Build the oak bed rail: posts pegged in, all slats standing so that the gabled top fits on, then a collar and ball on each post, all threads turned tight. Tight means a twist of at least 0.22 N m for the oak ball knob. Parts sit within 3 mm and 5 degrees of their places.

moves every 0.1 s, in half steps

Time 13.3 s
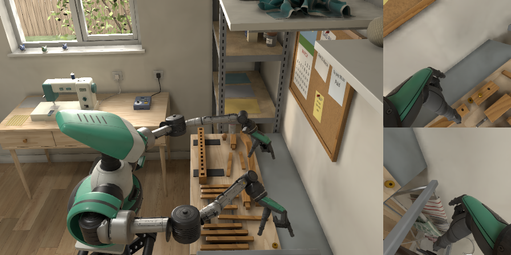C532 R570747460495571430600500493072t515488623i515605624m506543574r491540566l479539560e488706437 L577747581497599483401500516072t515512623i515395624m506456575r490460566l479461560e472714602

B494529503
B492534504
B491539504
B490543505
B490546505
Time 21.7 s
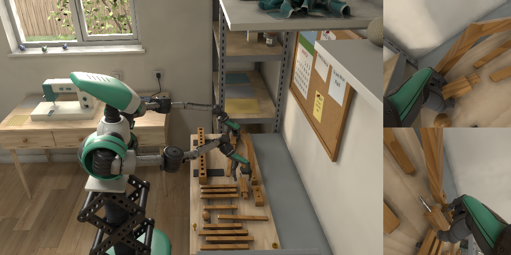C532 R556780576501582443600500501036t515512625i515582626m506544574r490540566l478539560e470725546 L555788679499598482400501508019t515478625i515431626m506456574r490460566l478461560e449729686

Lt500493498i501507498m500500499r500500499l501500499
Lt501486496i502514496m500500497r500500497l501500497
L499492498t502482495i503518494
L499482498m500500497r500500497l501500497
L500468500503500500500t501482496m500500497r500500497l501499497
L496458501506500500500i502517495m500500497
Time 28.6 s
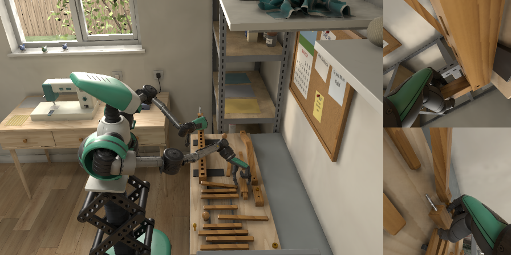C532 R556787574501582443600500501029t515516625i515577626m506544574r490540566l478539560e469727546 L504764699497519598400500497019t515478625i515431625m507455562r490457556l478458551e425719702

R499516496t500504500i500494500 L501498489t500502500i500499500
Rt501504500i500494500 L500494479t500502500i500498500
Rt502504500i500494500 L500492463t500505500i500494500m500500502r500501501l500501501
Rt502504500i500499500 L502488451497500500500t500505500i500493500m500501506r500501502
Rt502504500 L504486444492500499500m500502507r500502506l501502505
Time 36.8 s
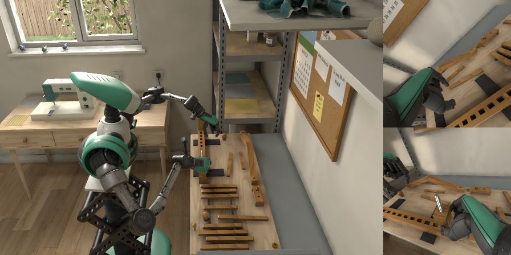C532 R505763584500574567600501499019t514524624i515571625m506545563r490543556l478542551e442752479 L520747630504600505400504509021t515479625i515428625m507457574r490460566l479461559e441717695

R501488489t500498500i500502500 L544500428517528489500t500499500i500502500m499500500
R500480482t500494500i500506500m500500502r500499501l500499501 L547498423517530486500t500497499i500504499
R499474472t501494500m500499506r500500503e498474476 L550500420517532486500t501492498i501509498m500500498r500500498l500499498e556502449
R501474457500494500500t501495500m500498507r500499504l501498505 L550500420517532486500t500501500i500499500m500500501r500500501l500500501
R497478444500488500500m500499507r500497505l501499504 L550500420515532484500t500503501m500500501r500500501l500500501
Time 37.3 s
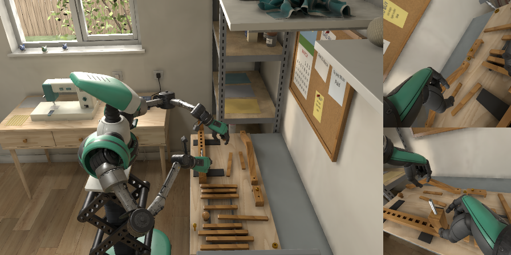C532 R505757578499574567600501501028t514517624i515577625m506544568r490542559l478540553e441747473 L533747610518597517408510538011t516472623i516436624m506457573r490460565l479461558e457719681

R497488432500480500500m500500505r500498506l501498504 L552500419515532484500r500500501
R496498425501474502500m500500504l501498503 L552500419517532486500
R497510416501468502500m500500502r500501503l501499503 L552500419517532486500
R496520412503464500500r500500502 L550502420517534486500
R496526409503462500500 L548510424517534486500e530492440
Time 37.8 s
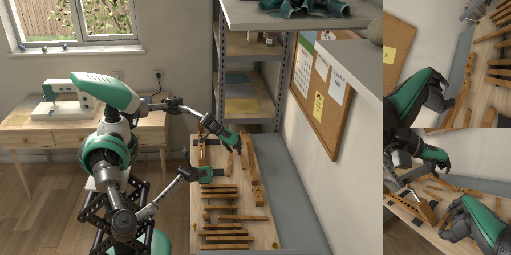C532 R503758557482574565597501525029t515516624i515577625m506543574r490541565l479538558e429734459 L548747589536590524425512565018t515477624i515430625m506457575r490460566l478461560e468719664

R495524407503460500500l500501501 L547520428517532486500
R493524409503460500500 L543534434515532484500
R493524409503460500500 L539548438515532484500
R493526411503460500500 L535562446517532486500
R493526411503458500500 L534568450517532486500
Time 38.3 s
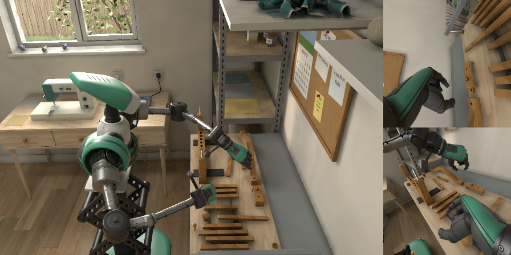C532 R501765532461573556582500557029t515516624i515577625m506543574r490540566l479539559e424732457 L560757571554580525449508585018t515477624i515430625m506457575r490460566l478461560e473721648

R493528411501458502500 L532572454515532487500
R491528413501460502500 L532570457514530488500
R491530421501462502500 L527562467509524489500
R491530431500466500500 L522552476508518491500
R491528447500474500500 L515536490
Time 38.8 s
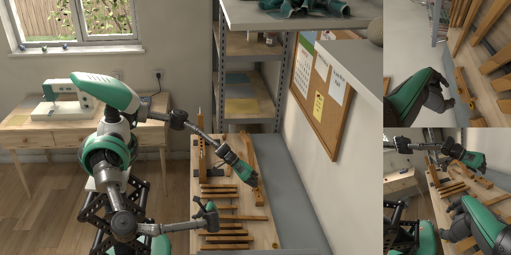C532 R498772509444572541559499581029t515516624i515577625m506543574r490540566l479539559e430737461 L568774560567572520471500596018t515477624i515430625m506457575r490460566l478461560e474726635

R490524464500480500500 L510522497502504499500
R493518480498488501500
R495514491498494501500
hold
hold
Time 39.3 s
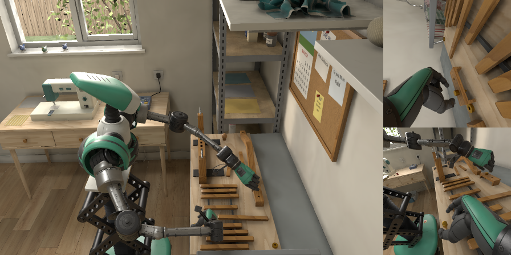C532 R496777503440571536550499586029t515516624i515577625m506543574r490540566l479539559e433738463 L569776560568571519473500596018t515477624i515430625m506457575r490460566l478461560e474727633

R498500501
hold
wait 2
R496512501t500505500i500495500 L504514502t500494500i500503500
R494524502499498498500 L510528505502502499500
R493528504t500505500i500495500 L511530504i500504500
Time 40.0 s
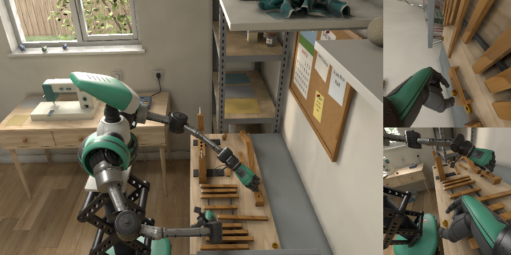C532 R496780503440572535550500587024t515520624i515573625m506543574r490540566l479539559e433739463 L570780560568571519473500596013t515473624i516432625m506457574r490460566l478461560e473729631

R494524502t500504500i500495500 L511520504t500495500i500504500
R496514501t500504500i500495500 L504512502
Rt500504500i500495500 Lt500496500i500504500
Rt500504500i500495500 Lt500495500i500504500
Rt500504500i500495500 Lt500495500i500505500
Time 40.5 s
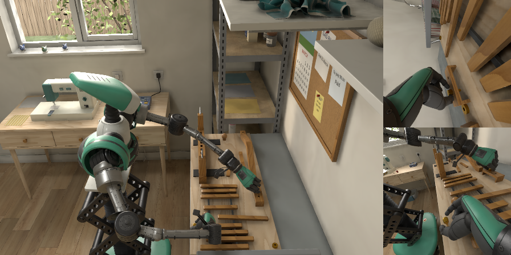C532 R495783503440572535550500587015t515525624i515567625m506543574r490540566l479539559e432740464 L572782560568570519474500596007t515468625i515435626m506457574r490460566l478461560e473729629

Rt500504500i500495500 Lt500499500i500506500
Rt500504500i500495500 Li501507500
Rt500504500i500495500 Lt501500499i501508499
Rt500504500i501495500 L503502503i501509499
Rt500504500i501494500 L503496503i502509499
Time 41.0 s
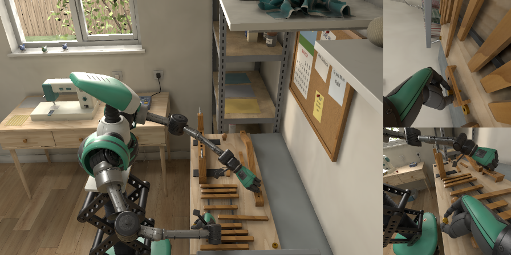C532 R495783503440572535550500587005t515531624i516560626m506543574r490540566l479539559e432740464 L572782560569570519474500597005t515468625i515440627m506457574r490460566l478461560e473729629

Rt500501500i500497500 L501488504i501507499
Rt500505499i500495498 L500476503t500493499i501506498m500500499r500500499l500500499e505484509
Rt501509497i502491496m500500497r500500497l500500498 L498468501t500489497i501508497m500500497r500500497l501500497e506480510
R498492501t501512496i502489496l501500497 L500466500t500491498i501506498e504482507
R498488501t501512496m500500497r500500497 L499472498t500491497i501508497m500500497r500500497l501499497e502486506
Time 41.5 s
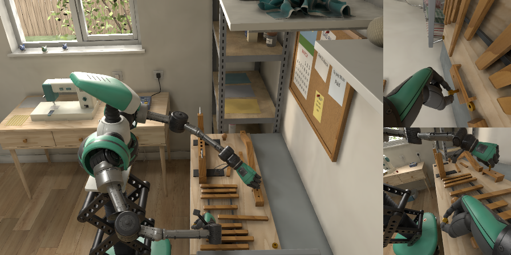C532 R495783503440572535550500587003t515532624i516557625m506543572r490540564l479539557e432740463 L572776561568571519473500596003t515468625i516442626m506457572r490460564l479461557e474726631

R500488500t501513496i501488496m500500497r500500497l501501497 L500480500t501490497i502510496m500500497r500500497l501500497
Rm500500497r500500497 Lt501489497i502511496m500500497r500500497l500500498
Rm500500497l500500498 Lt501493499i501507498m500500497r500500497l500500498
Ri502487495m500500497r500501497l500500498 Lt501493498m500500497
R498498501m500500497l500500498 L498498501m500500497r500499498l500499499
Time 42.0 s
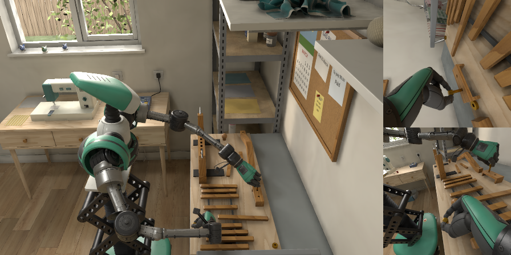C532 R495781503440572535550500587003t515533624i516558625m507544567r490540560l479540554e432739463 L572774561568571519474500596004t515468625i516442626m506456568r490460560l479461554e474725632

R498490510499498496500m500500497r500501497l500501498 L498490501499500498500m500499498
R496482520497496490500 L497476503499498498500
R493478532496496483500m500501498r500501498l500501499e483482483 L492454509495494497500
R491480545495494475500 L487434519489490493500
R487488559492492470500 L479416531485486489500
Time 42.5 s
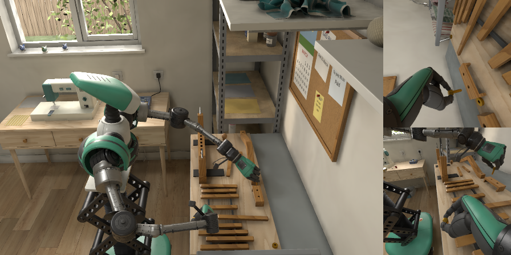C532 R494778510448580530546497589003t515533624i516557625m507545564r490542557l478541552e429736460 L571765563570569519470504595004t515468624i516442626m506455566r490459559l479460553e474723638

R485496568491492465500t502513496m500501499r499501499l500501499 L474410541483482486500
R483498570491492465500 L478416551480480486500t502492498i501509497r499499500
R485500568493492464500 L484430561480480486500t502490498i501510497m500500499r499499499l500499499
R486500570493490464500 L493452577481480484500t502489497i502511496m500500498r500499498
R485502568490490464500 L501476594481480484500t502487497i502512496r500499498l500499498e468522570
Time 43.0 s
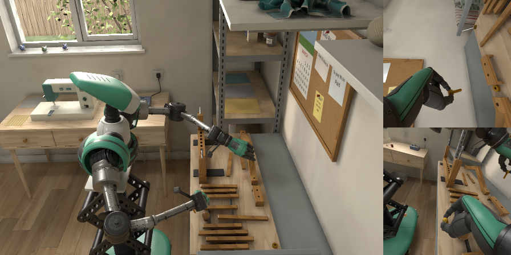C532 R491778528474595519536491593004t515533624i516557625m507546563r489542556l478542551e424735458 L566745578575563520456526586004t515468624i516442626m506455565r490458558l478459553e470725657

R485502568490492464500 L507492604480480486500t502486496i502513495m500500498e462526569
R483504570492492462500 L511498609480480486500i502514495r500499499e458530562
R483504570493490464500 L513502610481480484500t502487496i502512496e456534556
R485502568493490464500 L513500610481480484500i502513495e455532549
R485504568492490462500 L511504609481480484500i502512496e454532542
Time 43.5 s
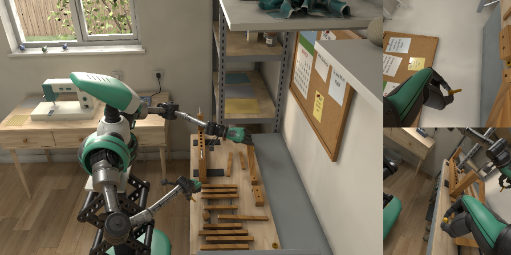C532 R488780546506599509524490596004t515533624i516557625m507546563r489542556l478542551e424737459 L569744607580556523447547570004t515468624i516443626m506455563r490457556l478458551e459732674

R486504570492490462500 L510500607481480484500t502486495i503514495e455530536
R485506568490492464500 L496502603481480484500t502487496i502512496e450530534
R485506568490492464500 L480502596481480484500t502486496i502514495e446530535
R485504568492490462500 L455500586481480484500e436528539
R485506565492490462500 L432502574481480484500e429522543
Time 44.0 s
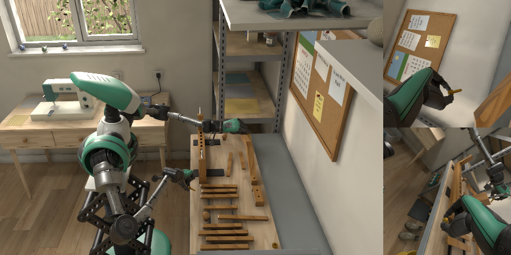C532 R486781564538592503512492599004t515533624i516557625m507546563r489542556l478542551e427747466 L565744633583549528444566550003t515467624i516442626m506455563r490457556l478458551e444740684

R485506565492490462500 L418500567481480484500
R486506567490490464500 L413502564481480484500
R492504562491492465500 L410502564481478484500
R499506554492492470500 L409502562481478487500e427472544
R504506541495494475500 L409500562481480487500e434454543
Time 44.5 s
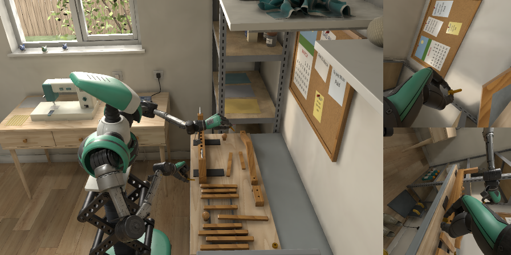C532 R485782581565576500502498600004t515533624i516557625m507546563r489542556l478542551e430760479 L542744651583543535447581527003t515467624i516442626m506455563r490457556l478458551e424739696

R509502532494496481500 L410500564481480484500e439442539
R513502518497498490500 L410502564481478484500
R512500508499498496500 L410502564480478486500
L410502564481480487500
R502498499 L408502565481478487500
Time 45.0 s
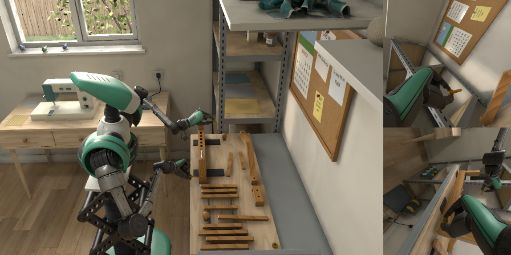C532 R487783586571570500500500600004t515533624i516557625m507546563r489542556l478542551e431763483 L518744668583537542457590504003t515467624i516442626m506455563r490457556l478458551e410719705

L410502567480478486500
L410504567480478486500
L414510566481476487500
L421520562481476487500
L436544555481476484500
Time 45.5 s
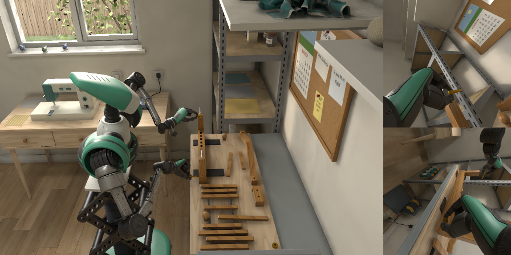C532 R487782585571570500500500600004t515533624i516557625m507546563r489542556l478542551e431763483 L495745684580535549471594481003t515467624i516442626m506455563r490457556l478458551e408698706

L452568546481476484500
L468592540480476486500
L477602535480478486500
L481606530480478486500t501490497i501510497
L485600526481480487500t501493498i501506498
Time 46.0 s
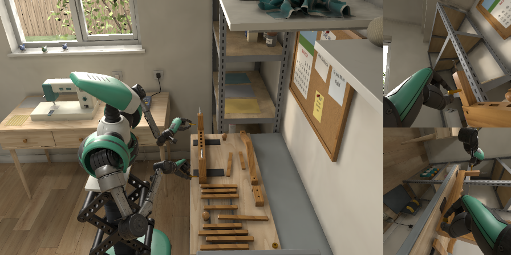C532 R487782586571570500500500600004t515533624i516557625m507546563r489542556l478542551e431763483 L487768695575533558491591460004t515467624i516442626m506455563r490457556l478458551e406722705

L494584521484484490500t501492498i501508498m500500501r500500501
L506562516488488492500t502490497i502510497
L513536510492492497500t502489497i502511496r499500500
L515514503496496498500t502488496i502512495m500500499
R500500500 L510502502t502489497i501510497r500500499
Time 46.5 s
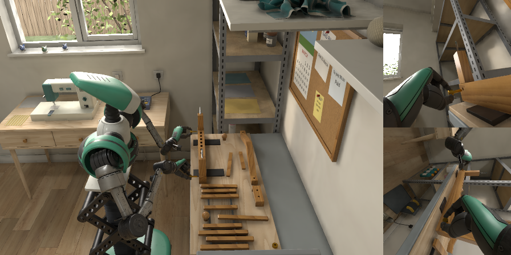C532 R487782586571570500500500600004t515533624i516557625m507546563r489542556l478542551e431763483 L488783699571534562501587451004t515468624i516442626m506455564r490457557l478458551e406737701

L503500500t502493498i501506498
Lm500500501r500500501l501500501
Lt501493498i501507498m500500502
Lr500501501l501501502
hold
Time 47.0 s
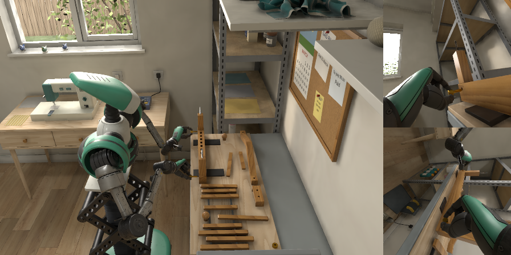C532 R487783586571570500500500600004t515533624i516557625m507546563r489542556l478542551e431763483 L488783699571534562501587451004t515468624i516442626m506455565r490457558l479459552e406737700

hold
L500498500500498503500
R501500502 L499496498501498504500
R501502502501502502500 L499494498500498506500
R501504502 L499494498500496506500
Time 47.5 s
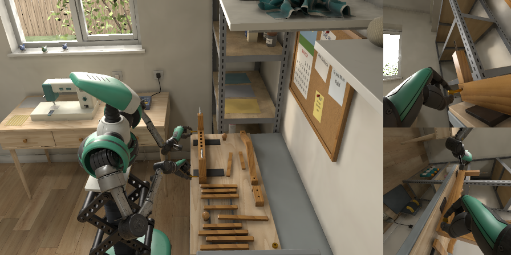C532 R488783586571570500500500600004t515533624i516557625m507546563r489542556l478542551e431763484 L488783699569536562499587451004t515468624i516442626m506455565r490458558l479460553e406736701

hold
L502498499
R503500500
L503500500
R504498499 L503500500
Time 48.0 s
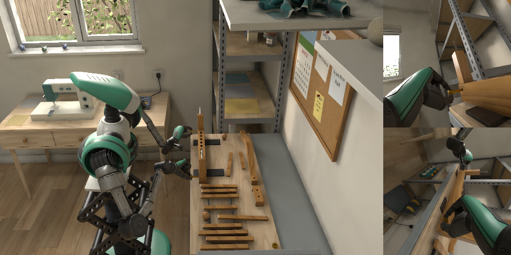C532 R488783586571571500501500600004t515533624i516557625m507546563r489542556l478542551e431763484 L488782699568537564499587451004t515468624i516442626m506455565r490458558l479460553e406736701

R504498499 L504500499
R507500499 L507498499
R510500499 L510498499
R511500501 L511500501
R511498501 L511500501
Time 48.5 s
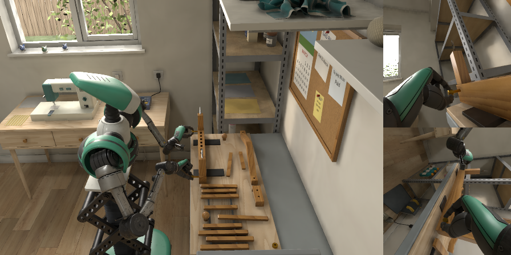C532 R490783586571571500501500600004t515533624i516557625m507546563r489542556l478542551e432763484 L491782699568537563499587451004t515468624i516442626m506455565r490458558l479460553e407737700

R513498500 L511498501
R513500500 L512498498e510500499
R511500501 L512500498
R510498499 L511500501
R510498499 L511500501
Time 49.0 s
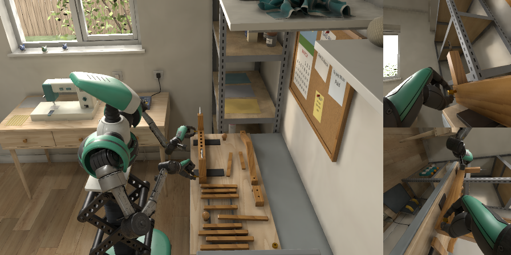C532 R493783586571571500501500600004t515533624i516557625m507546563r489542556l478542551e434762485 L494782699568537564499587451004t515468624i516442626m506455565r490458558l479460553e408738700

R513500500 L511498501
R511500501 L510498499
R508500501 L507500499
R504498499 L506500500
L503498500
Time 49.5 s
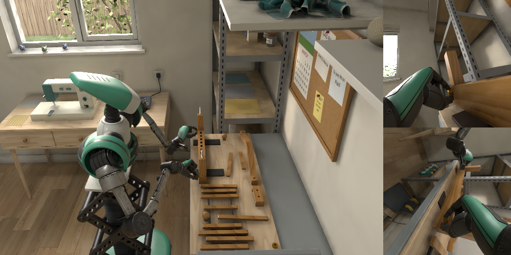C532 R496783586571571500501500600004t515533624i516557625m507546563r489542556l478542551e435762485 L496782699568537564499587451004t515468624i516442626m506455565r490458558l479460553e409739699

hold
hold
hold
R500500500t501506498i501494498 L500500500t500496499i500504499
R503500500t500499500i500499500 Lt500499500i500500501
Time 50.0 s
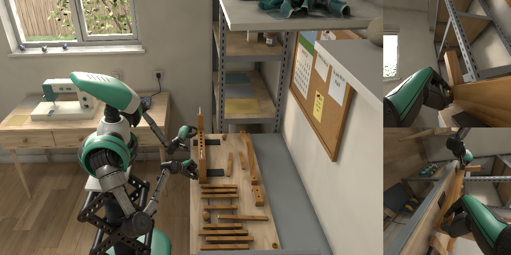C532 R496783586571571500501500600004t515532624i516558625m507546563r489542556l478542551e435762485 L496782699568537564499587451004t515468624i516441626m506455565r490458558l479460553e409739699

Ri500501500 L495496494t500501500i500499500
Rt500499500i500501500 L490490488500502503500t500502500i500499499
Rt500498500i500502500 L485480476498506507500t500503500i500498499
R497498500t500497500i499503500 L484470466498510510500t500503500i499496500r500500501
R493494498t500492500i499510500m500498503r500500503l500498503 L492458460496516514500t500508500i499490500m500500502r500502503l500501502
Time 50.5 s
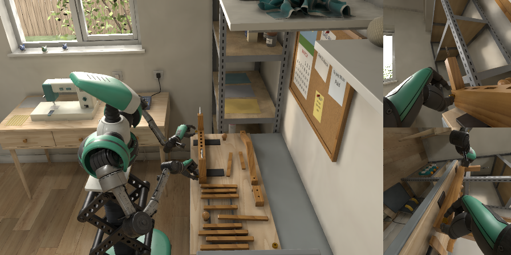C532 R496783586571571500501500600010t515529624i515561626m507545563r489542556l478542551e435762485 L493778693569542559491586450010t515472624i515438626m506455565r490458559l479460553e408735701

R486490496500500503500t500490500i499512500m500499504r500499503l500499503 L499450456493522519500t500510500i499488500m500501507r500503504
R473484487500500506500t500493500m500499507r500498507l501498506 L505444454491526523500t500507500i500490499l501502503
R461482473499500508500t500497500m500500504r500500504l501499503 L508444454492528525500t500503500m500499504r500500502l501501503
R454484455500500516500r500500504 L512450456492528525500m500500502r500500502
R456488440500500521500m500500502l500500502 L519460458492528525500m500500502r500500502l500500502
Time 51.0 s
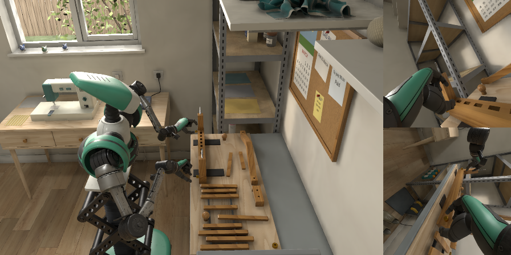C532 R487779579564577500501500600022t515521624i515572626m507544569r490541563l478540556e432759479 L495765680570561539461577450023t515480624i515427625m506456572r490461563l479462557e408714706

R481492429498500525500r500500502 L528478465492530525500r500500502
R510496423499500527500m500500502r500500502 L539494472491530523500l500500501
R545498420499500527500m499500502l501500502 L546508474490528525500m500500501r500499501l500500501
R569498420499500527500m499500502 L549516471491528526500i500501500r500499501
R581496423499500527500m500500502r500499501 L547516463492528525500l500499501
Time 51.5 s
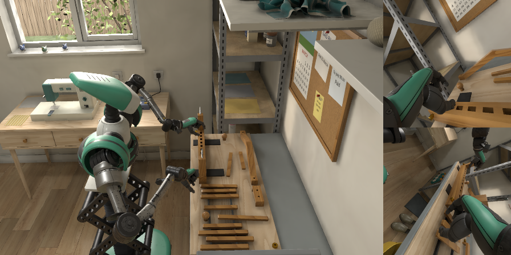C532 R494779558544590499500501600022t515521624i515573626m506544573r490541565l479540559e430744465 L506766671560578516432561459023t515480624i515427625m506456574r490460565l479462559e408703706

R587496426501500528500m500500502 L542512454492528525500
R592498435501500528500 L541512452491528526500
R597498444501500526500 L543514452491530526500
R603498454499500527500 L551516461491530523500
R607498462499500527500 L560518472491528523500
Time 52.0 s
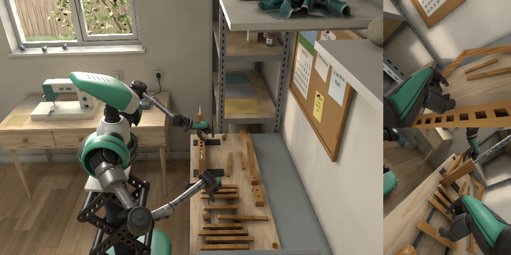C532 R519778542521598500500500600022t515521624i515573626m506543574r490540566l479540559e442741471 L517770658541591496411539476023t515480624i515427625m506456574r490460566l479461559e410713706

R608500466500500524500 L570522480491528526500
R603504467498500523500 L574524482491528526500
R586508471498500520500 L574526482492528525500
R566512478497500515500 L575526483492528525500
R540514485498502510500 L574526482492528525500
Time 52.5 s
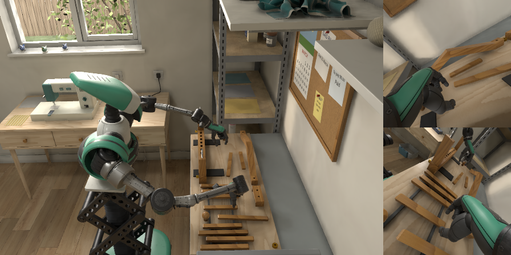C532 R541780535502600501499499600022t515521624i515573626m506543574r490540566l479540559e462736491 L536777653515597481401515499023t515480624i515427625m506456574r490460566l479461559e425733699

R519512492 L572526480491528523500
R506508495 L561528482491524521500
L547528484495520515500
L528524489498512510500
L512518495500506506500
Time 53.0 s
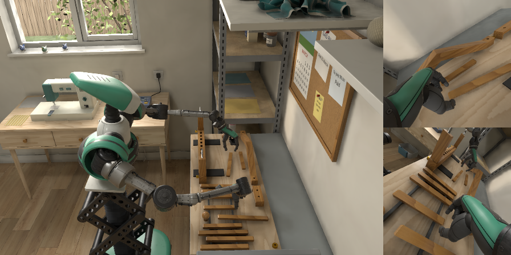C532 R543781534501600500500500600022t515521624i515573626m506543574r490540566l479540559e465735494 L548784648496597474401500516023t515480624i515427625m506456574r490460566l478461560e443740685

L503508500
L500502500
hold
L500500500
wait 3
L504490505500500497500t501495500i500504500
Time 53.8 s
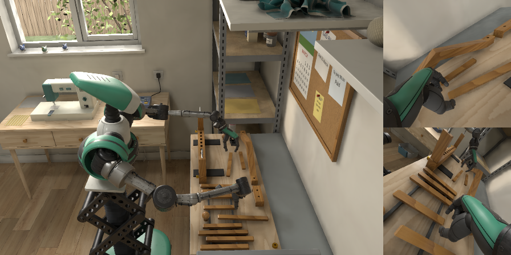C532 R543781534501600500501500600022t515521624i515573626m506543574r490540566l479540559e465735494 L548784649496597475401500516023t515480624i515427625m506456574r490460566l478461560e444740684

L511480509499502496500
L520466517499504493500t500495500i500504500
L528454523501506489500t500496500i500504500
L537438531500506484500t500496500i500504500
L545424538500506482500t500496500i500504500
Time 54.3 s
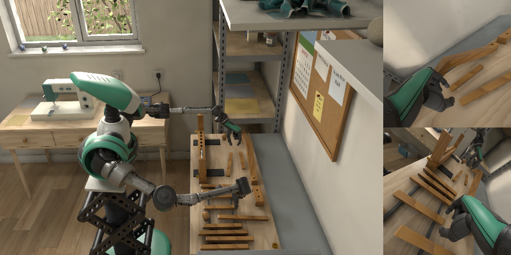C532 R543781534501600500501500600022t515521624i515573626m506543574r490540566l479540559e465735494 L555774654503597474402508520013t515473624i515433625m506456574r490460566l478461560e447737684

L549418539499508480500t500495500i500504500
L551414541499510480500t500496500i500504500
L546416542500508479500t500496500i500504500
L536420543500508479500t499495500i500504500
L515432542500508479500i500505500
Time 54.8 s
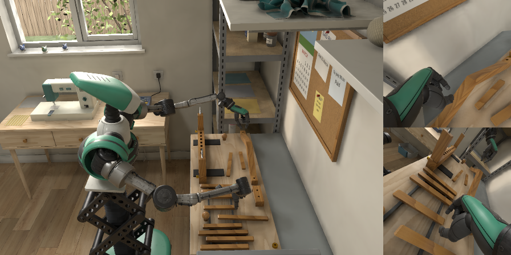C532 R543781534501600500501500600022t515521624i515573626m506543574r490540566l479540559e465735494 L567752665519594473408526528004t515466625i516439625m506456574r490460566l478461560e455730680

L490444540500508479500t500495500i501505500
L457460539500508479500t500495500i500505500
L432472537497508479500t500495500i500505500e420518563
L409484535497508479500t500495500i501505500e397516570
R500498500 L397492533499510480500t500498499i500503499e383506566
